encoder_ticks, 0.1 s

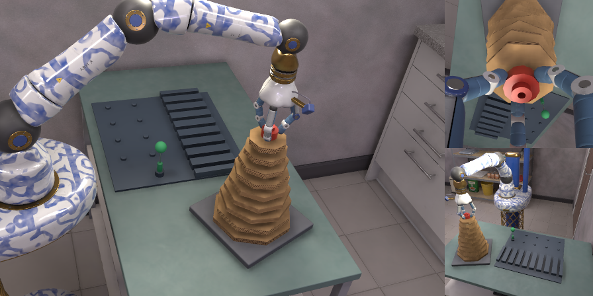R joints -9 47 -38 58 27 82 169, 636 -89 324, 1 0 -100, -98 20 -1, 36, tips 0 -23 146, 25 14 146, -24 12 146. Torso joints 580. Base. Camera 42 -947 1091, 37 68 -63, 91 -39 11
1947,2588,1621,2706,2357,2981,3971,36,0,-23,146,25,14,146,-24,12,146,580,0,0,2048

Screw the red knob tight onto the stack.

1931,2598,1581,2708,2388,2987,3935,37,0,-24,146,26,14,146,-24,13,146,581,0,0,2048
